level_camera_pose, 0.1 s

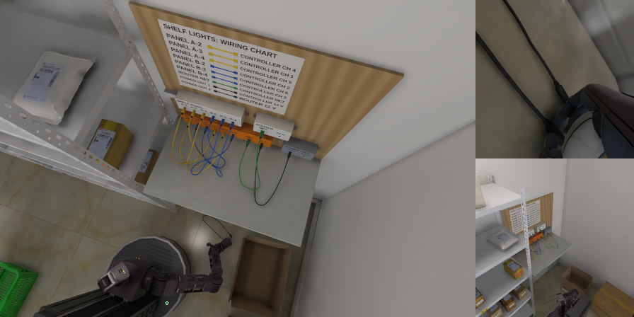R -59 1979 15, 20 97 -16, 64 0 77, 2, tips 15 28 89, 15 49 91, 6 36 59, -9 34 53, -18 33 48. Base. Camera 1977, 1 94 33, 100 -1 0
R485995254520597484564500577002t500500500i500500500m500500500r500500500l500500500 B500500500

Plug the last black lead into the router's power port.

R485994254520597484564500576000t500502499i501498499m500500498r500500498l501501499
